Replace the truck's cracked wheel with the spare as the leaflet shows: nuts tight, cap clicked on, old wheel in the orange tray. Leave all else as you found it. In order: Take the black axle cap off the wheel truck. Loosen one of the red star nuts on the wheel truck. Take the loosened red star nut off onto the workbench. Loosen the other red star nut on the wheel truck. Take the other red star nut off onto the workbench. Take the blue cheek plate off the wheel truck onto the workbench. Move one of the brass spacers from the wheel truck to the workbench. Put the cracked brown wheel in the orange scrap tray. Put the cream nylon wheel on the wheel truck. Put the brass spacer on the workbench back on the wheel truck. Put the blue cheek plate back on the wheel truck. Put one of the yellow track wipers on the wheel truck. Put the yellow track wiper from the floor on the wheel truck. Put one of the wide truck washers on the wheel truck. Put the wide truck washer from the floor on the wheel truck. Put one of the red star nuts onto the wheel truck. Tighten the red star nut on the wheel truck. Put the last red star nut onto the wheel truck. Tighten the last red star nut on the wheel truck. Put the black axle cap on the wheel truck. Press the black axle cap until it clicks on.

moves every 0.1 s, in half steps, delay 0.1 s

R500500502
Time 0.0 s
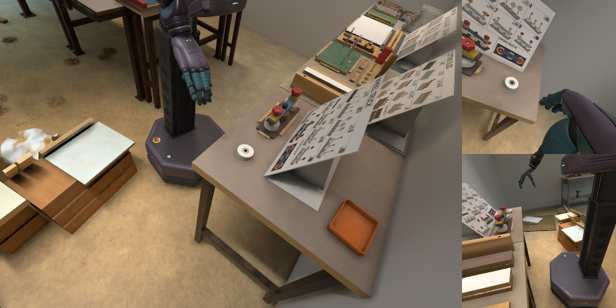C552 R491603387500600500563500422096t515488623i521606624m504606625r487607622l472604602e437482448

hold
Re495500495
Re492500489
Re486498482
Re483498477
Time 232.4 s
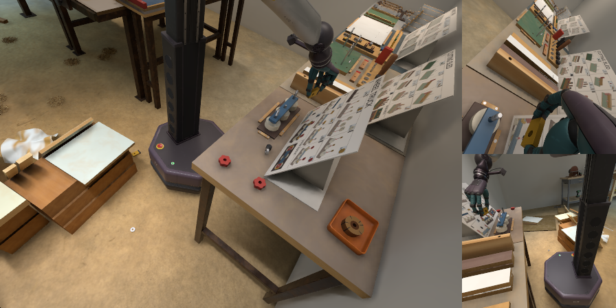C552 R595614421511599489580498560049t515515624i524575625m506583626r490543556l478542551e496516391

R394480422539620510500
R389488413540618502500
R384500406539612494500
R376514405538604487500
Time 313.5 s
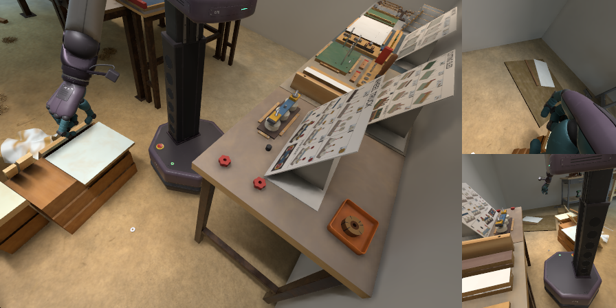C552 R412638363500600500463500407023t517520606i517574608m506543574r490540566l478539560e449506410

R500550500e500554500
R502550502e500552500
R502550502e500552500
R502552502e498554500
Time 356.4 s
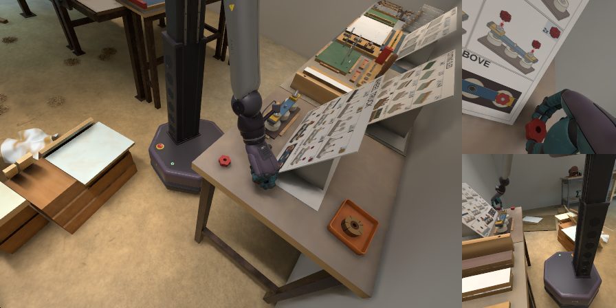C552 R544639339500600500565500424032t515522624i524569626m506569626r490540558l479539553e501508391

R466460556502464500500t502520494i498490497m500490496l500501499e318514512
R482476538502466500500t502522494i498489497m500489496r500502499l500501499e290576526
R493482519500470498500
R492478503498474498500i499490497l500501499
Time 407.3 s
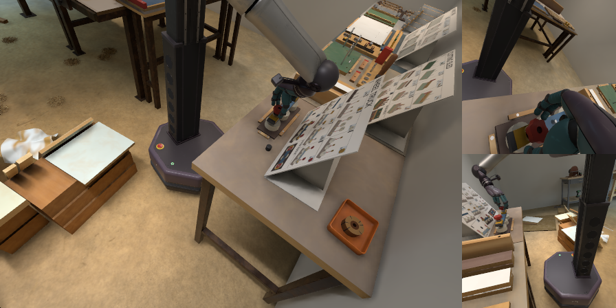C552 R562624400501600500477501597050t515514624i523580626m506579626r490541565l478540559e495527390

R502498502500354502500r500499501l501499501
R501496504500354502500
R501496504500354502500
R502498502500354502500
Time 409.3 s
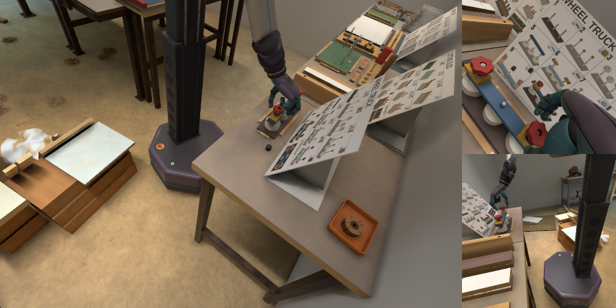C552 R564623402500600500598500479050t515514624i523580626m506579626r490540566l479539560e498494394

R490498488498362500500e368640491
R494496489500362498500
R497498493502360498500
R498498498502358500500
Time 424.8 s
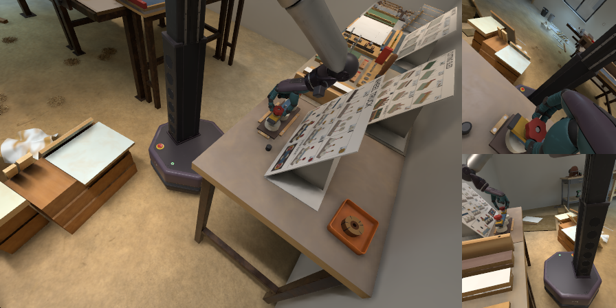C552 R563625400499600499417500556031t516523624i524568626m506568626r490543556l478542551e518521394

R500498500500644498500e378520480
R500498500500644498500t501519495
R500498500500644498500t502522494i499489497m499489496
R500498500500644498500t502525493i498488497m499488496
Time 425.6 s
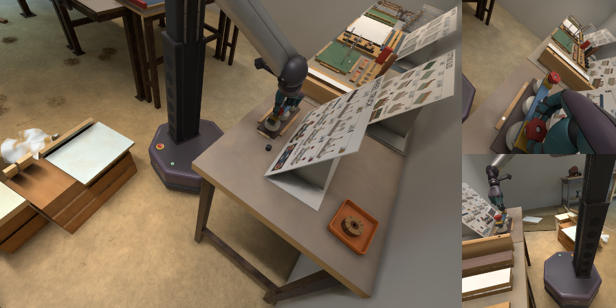C552 R563625401499600500566501575031t513523624i524568625m506570626r490543556l478542551e478521391

R502498498t509526492m499484495
R503498496498508498500t511527492
hold
hold
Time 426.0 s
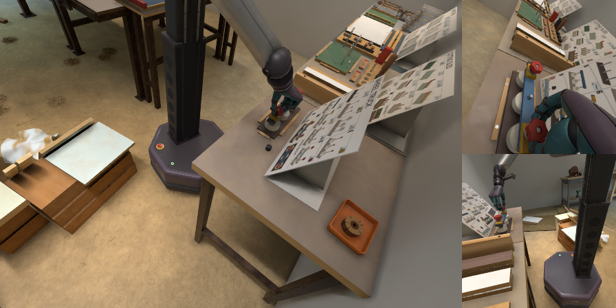C552 R563625401500600501586500552030t511523624i525567625m507570626r490543556l478542551e474517392

R502498498t508519495i498492498m498489496
R502496498t502506499i499498499m499497499
Rt500499500i500501500m500501500
Rt499497500i500503500m501503500
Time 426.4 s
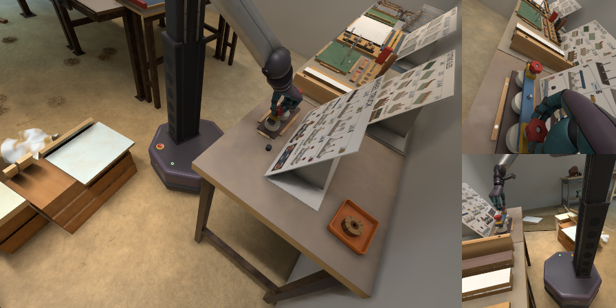C552 R563625401500600501586500552031t511523624i525568625m507570626r490543556l478542551e474518392

Rt499495500i500505500m501505500
Rt502490500i499512500m500510500r500499502l500499501
Rt503493500i499510500m499507499r500498506l501498505
Rt503497500i499505500m499503499r500498504l500498504
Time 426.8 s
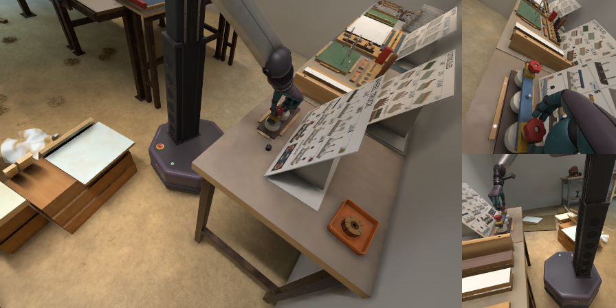C552 R563624400500600500586500552044t511517624i525575626m508577626r490543556l478542551e474517392

Rt502501500r500499506l501498506
Rr500499505
R498498502l501500504
R498492502r500500502l500500502
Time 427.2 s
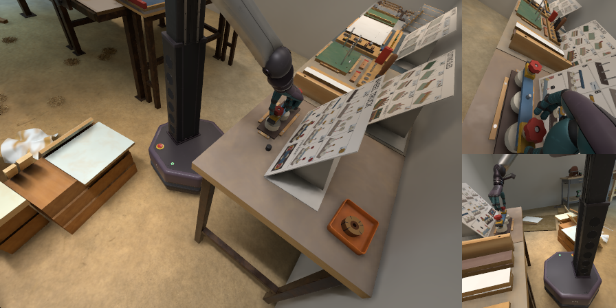C552 R563624400500600500586500552051t514514624i524580626m507580625r490541564l479539558e474517392

R500484502r500500501
R500474502
R500468502500494500500
R498470500500468500500
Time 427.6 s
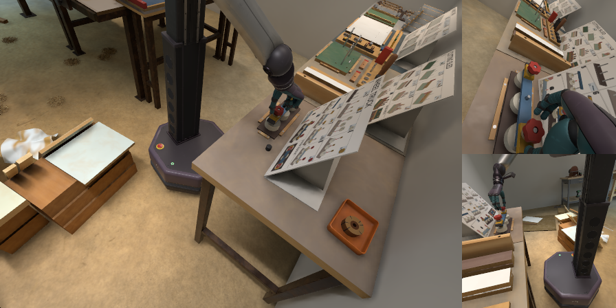C552 R563622400500600500586500552051t514514624i524580626m507580625r490540566l478539560e473515392

R498478498500438500500
R497484490500406500500
R496486483500384500500
R494488475500372500500
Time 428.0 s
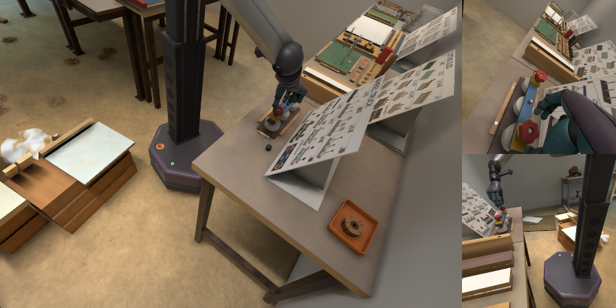C552 R563618400500600500567500575051t515514624i524580626m507580625r490540566l478539560e476517391

R492492469500368502500
R493496463500368502500
R492500458500368502500
R491504454500368502500
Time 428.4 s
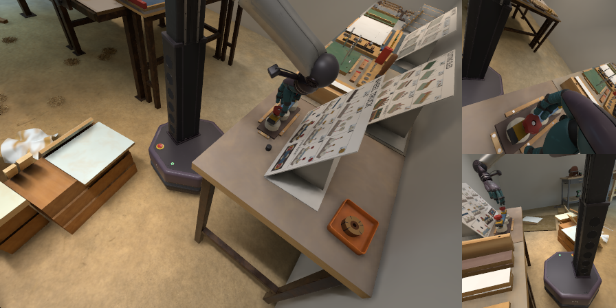C552 R562617395501600500497500600051t515514624i524580626m507580625r490540566l478539560e493522390

R489510452500368502500
R489516450498366502500
R489520450498366502500
R491528452498366502500
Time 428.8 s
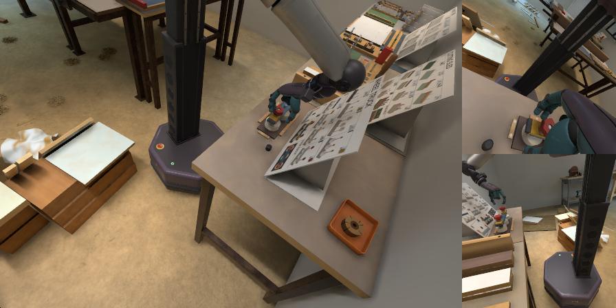C552 R560619387501600501428500569051t515514624i524580626m507580625r490540566l478539560e510522392

R490534456498366502500
R492544460498366502500
R491550466498368502500
R494556473498374500500
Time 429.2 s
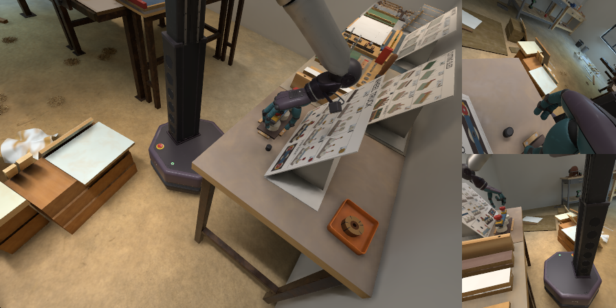C552 R559624379501600501400501498051t515514624i524580626m507580625r490540566l478539560e518519394

R495556481498384500500
R497550492498406500500
R496538497498430500500
R498522500500460500500
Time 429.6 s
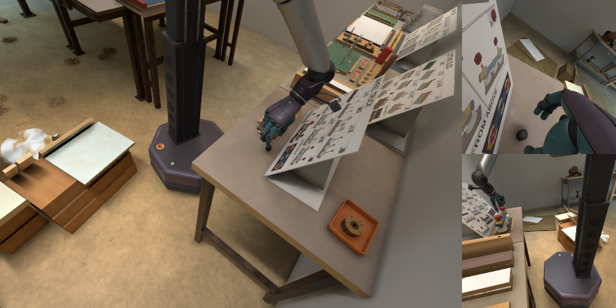C552 R558634375500600500424500436051t515514624i524580626m507580625r490540566l478539560e519517394

hold
hold
R498500502
hold
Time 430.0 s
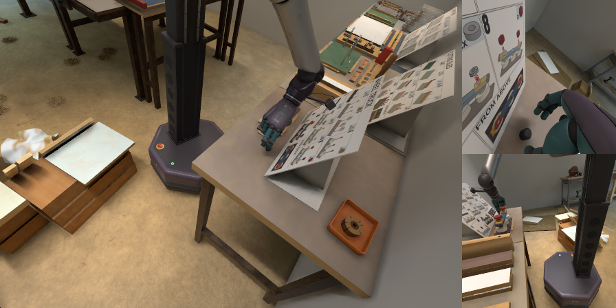C552 R558637374499600500436500423051t515514624i524580626m507580625r490540566l478539560e519516394

Rt500501500i500498500m500499500
R498508502t500505500i500495500m500495500
R499524504i500495500
R499538504t500505500i500494500m500495500
R499542504t500504500m500496500
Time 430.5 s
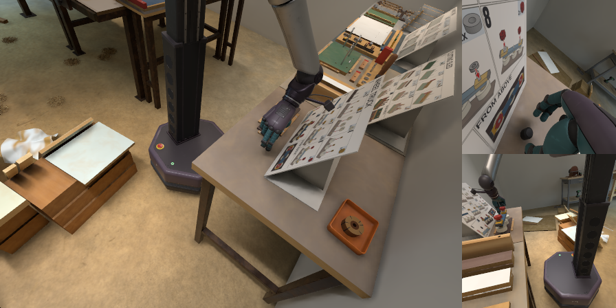C552 R558639375500600500436500423042t515518624i524575626m506575625r490540566l478539560e519517394

R500534502i499498500m500498500
R498526502t501511498i499494499m500495499r500500498l500501498
Rt501505499i500496499m500497499r499500500l501500500
R498508502t501512497i500493498m500493498r500500498l501500498
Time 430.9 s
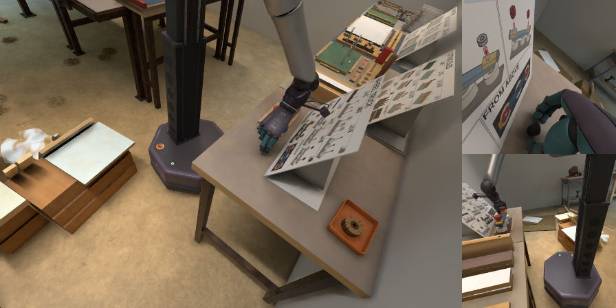C552 R558645375499600500436500423029t515526624i523569625m506570625r490540565l478539559e521523395

Rt500495501i500503501m500502501r500500501l500500501
Ri500504501l500500501
Rt499492502
Rr500500501
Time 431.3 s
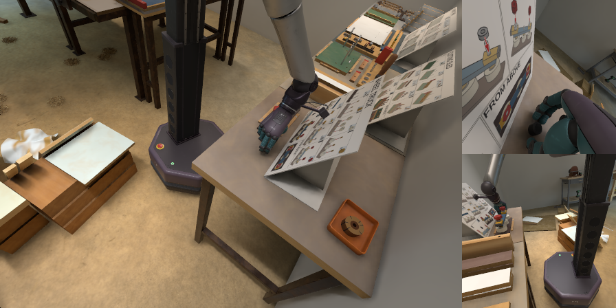C552 R558646375500600500436500423032t515524624i524570625m506571625r490540565l479539559e521523395

Rt500507500i500493500m500493500
Rt500513500i500488500m500488500
Rt500513500i500488500m500488500
Rt500504499i500498499m500498499
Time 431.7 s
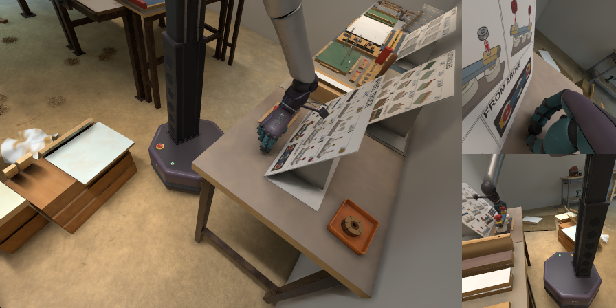C552 R558646375500600500436500423016t515531625i524562626m507563626r490540566l479539560e521523395

Rt501507497i499497498m500498498r500500498l500500498
Rt501513495i499495498m499496497r500500497l501500497
R498498500i499493498m499494498r500500497
R498492500r500500497l501501497
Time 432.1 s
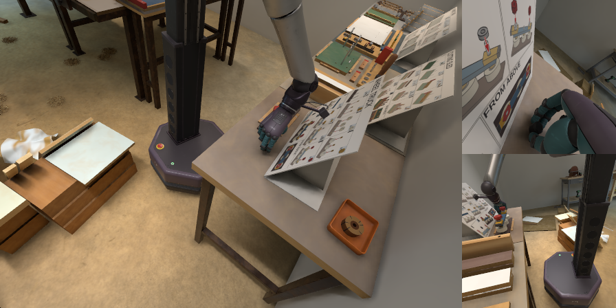C552 R558646375500600500436500423012t515535623i524561625m506561625r490540564l479539557e521523395

R498488500m500494498r500500497
R498480502r500500497l500500498
R500470502500496500500r500500497l500500498
R499448504500486498500
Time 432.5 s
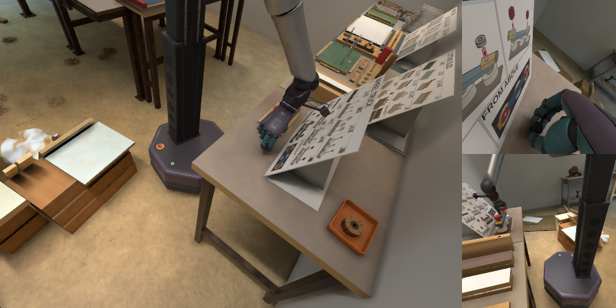C552 R558644375500600500436500423011t515535623i524560625m506561625r490540560l479540555e521522395

R503426508500474498500r500501497l500501498e480434495
R506406525500458500500e476412499
R514396542500446500500
R523400566500436500500r500501499l500501499
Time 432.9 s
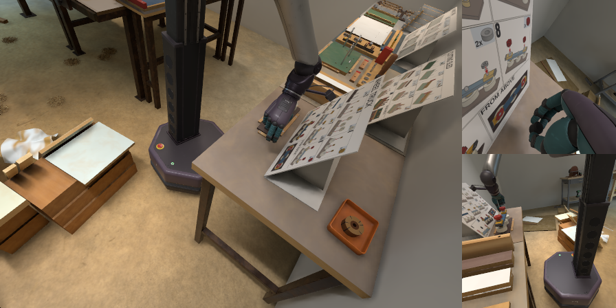C552 R559631377500600500450500413011t515535623i524560625m506561625r490541557l479541552e518512394

R530414587500430500500
R537440606500426500500
R542464615500424500500r499501499e525462520
R545490620500422500500e532490515
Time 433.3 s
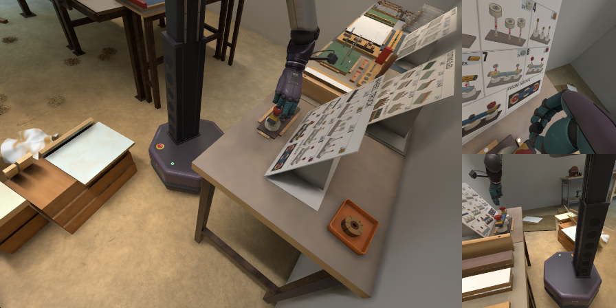C552 R565618392500600500489500401011t515535623i524560625m506561625r490542557l478541551e518496397

R543510619500420500500e539510512
R539530609500418500500e539528508
R531542589500420500500
R522544560502432498500
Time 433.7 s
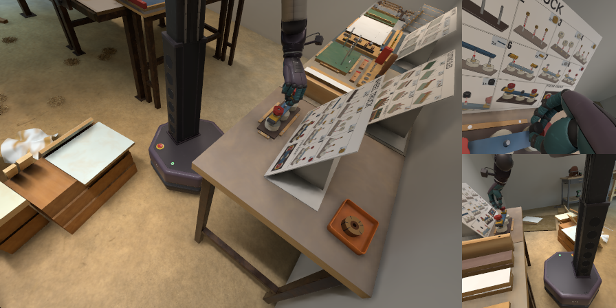C552 R573620411499600499536500407011t515535623i524560625m506561625r490542556l478542551e524496399

R509540534502448498500
R500524514502468498500
R497512506
hold
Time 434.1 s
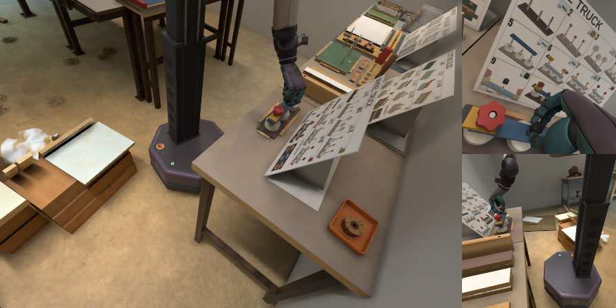C552 R575626417500600500561500421011t515535623i524560625m506561625r490542556l478542551e526500399

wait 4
R500498500
hold
hold
R498498500
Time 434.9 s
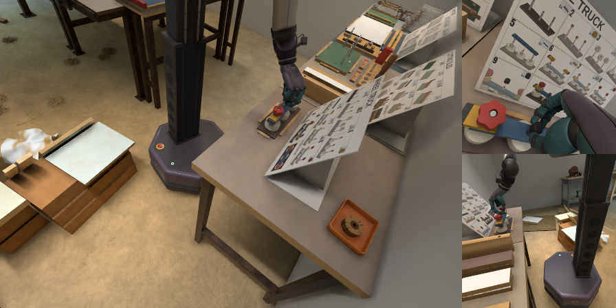C552 R575626417500600500562500422011t515535623i524560625m506561625r490542556l478542551e526501399

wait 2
R496502501
R495508503
R495510503
R495512503
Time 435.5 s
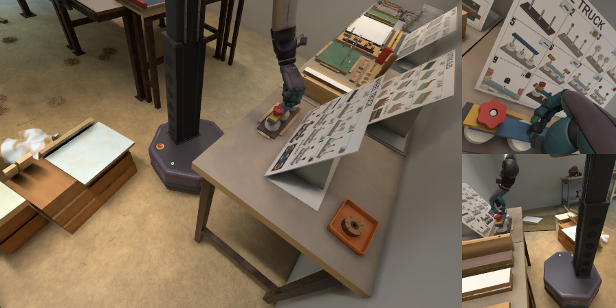C552 R575627417500600500562500422011t515535623i524560625m506561625r490542556l478542551e526501399

R498510502
R498512502
R498510502
R498510502
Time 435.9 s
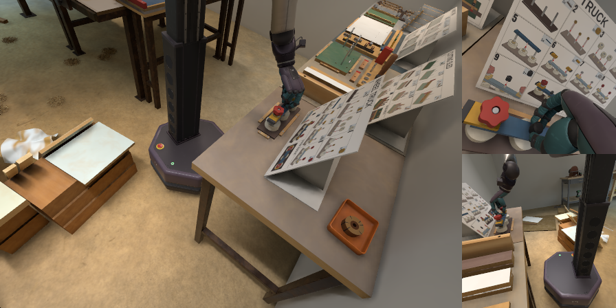C552 R575629417500600500562500422011t515535623i524560625m506561625r490542556l478542551e527503398

R498508502
Rt500510497i498493498r500501500
hold
hold
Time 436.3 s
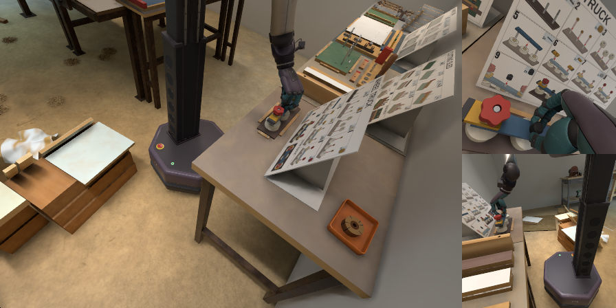C552 R575630417500600500562500422011t515535623i524560625m506561625r490543556l478542551e527505398

Rt500507498i499495498m500496498
Rt500503499i500498499m500499499
Rt500499500i500501500m500501500
Rt500497500i500503500m500503500
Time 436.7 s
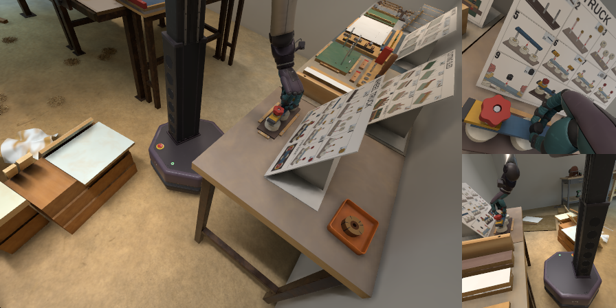C552 R575630417500600500562500422012t514534623i524561625m506561625r490543556l478542551e527505398

Rt500496500i500504500m500504500
hold
Ri500502500
Rt501497500i500502500m500501500r500498504l500499501
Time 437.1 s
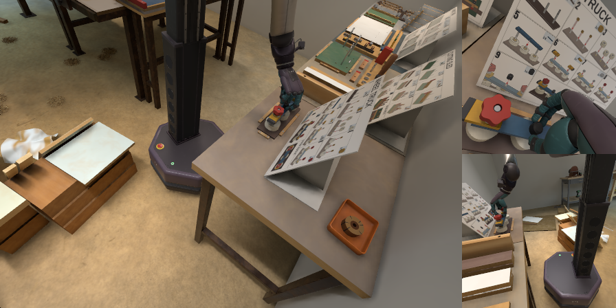C552 R575630417500600500562500422020t514530623i524565625m506566625r490543556l478542551e527505398

Rt501497501m500501501r500499504l501498505
Rr500499503l500499504
Rm500501500r500498504
Rt500499500r500498504l500500502
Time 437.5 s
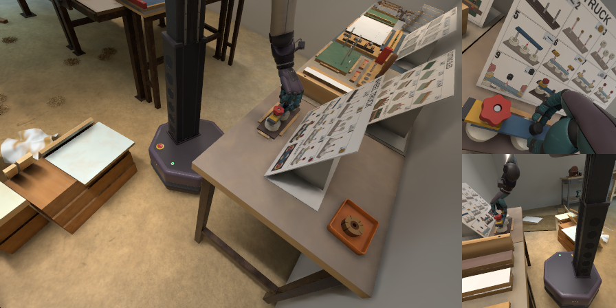C552 R575630417500600500562500422024t515527624i524567625m506567626r490541560l478540555e527505398

hold
Rr500500502
Rr500500502l501500502
R498490500t500505500i500497500m500496500r500501502l501499503
R499472496
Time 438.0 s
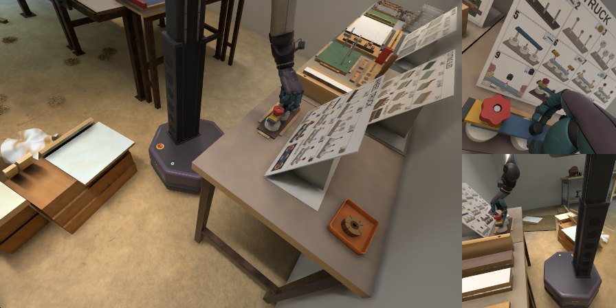C552 R575630417500600500562500422025t515527624i524567625m506567625r490540565l478540558e527505398

R499464496i500497500m500496500e488470502
R498472498t500504500i500496500m500496500
R498486500t500504500m500496500
Rt500504500i500496500m500496500
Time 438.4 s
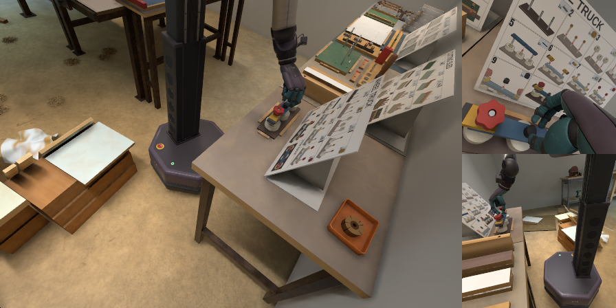C552 R575626417500600500562500422014t515533624i524562625m506561625r490540566l479539560e525500399

Rt500504500i500496500m500496500
Rt500504500i500496500m500496500
R498504500t500504500i500496500m500496500
R498510500t500504500i500496500m500496500
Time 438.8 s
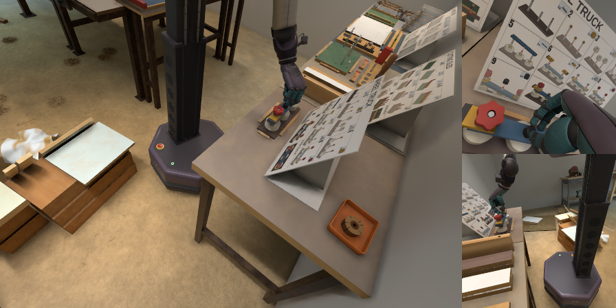C552 R575625417500600500562500422004t515537624i524557625m506556625r490540566l479539560e525500399

R498512502t500504500i500496500m500496500
R498512502t500504500i500496500m500496500
R498512502t500504499i500499500m500499500
R499514504500500500500t501513495i499495498m500495497r500500498l500501498
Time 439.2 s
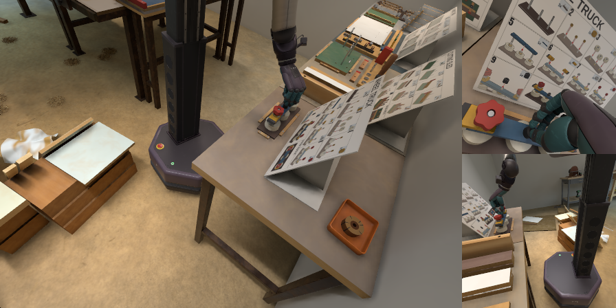C552 R575626416500600500562500422000t515540625i524553625m506553625r490540566l479539560e526501398

R497516504t501515494i498495498m500494497r500500497l501500497
R497518504t500509497i499498499m500496499r500500497l501500497
Rr500500497l500500498
Rr500501498
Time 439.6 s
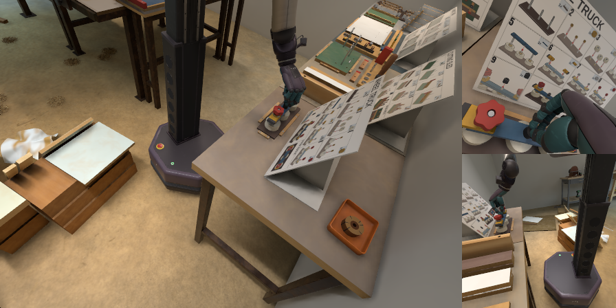C552 R575627416500600499562499422000t515540624i523552625m506553625r490540563l479539557e526502398

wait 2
R497506506t500506498i500499500m500498499
R495496505t500497500i501507501m500506501r500500502l501500501
R495492505t500486500i502514501m500514501l500500502
Rt500482501i502518501m500516501r500500502
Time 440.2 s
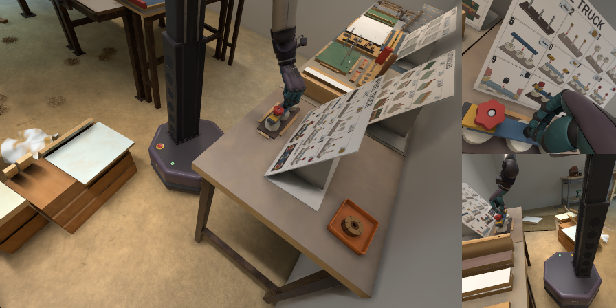C552 R575627416500600500562500422001t515540624i524556625m506556625r490541563l479539557e526501399

Rt500485500i499512500m500511500r500500502l500500502
R498498502t500493500
R500508502
R500518502r500499501
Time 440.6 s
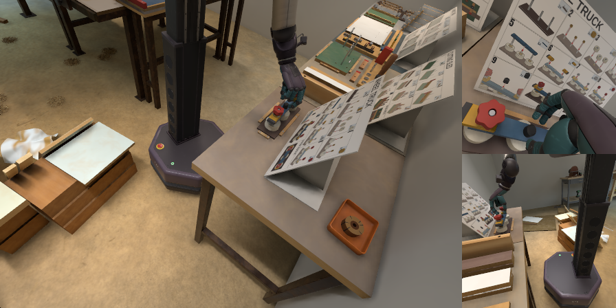C552 R574626417500600500562500422032t515523625i523570626m506570625r490541565l478539559e526500399

R498526502
R498526500
R498518500
R498510502
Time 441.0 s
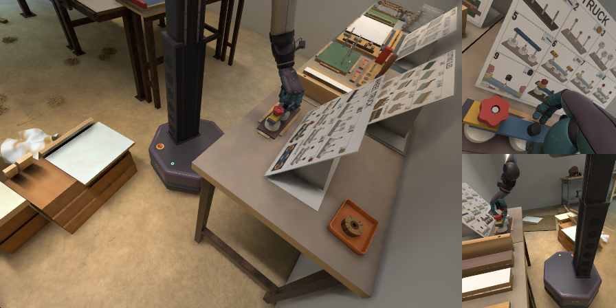C552 R575630417500600500562500422033t515523625i523571626m506570625r490540566l478539559e527504398

hold
hold
hold
R498498500t500507500i500493500m500494500
Rt500513500i500487500m500488500
